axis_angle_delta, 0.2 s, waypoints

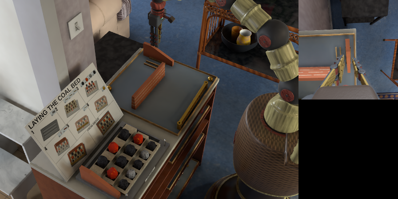R 685 -372 132, 0 0 -100, -25 -97 0, 28. Base. Camera 297 1135 1369, 18 -65 -73, -96 -28 1

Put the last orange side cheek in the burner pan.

position: 0.1 -0.1 -4.6; rotation: 0.41 0.91 -0.03 0.5
base: 0.1 0.0 0.0
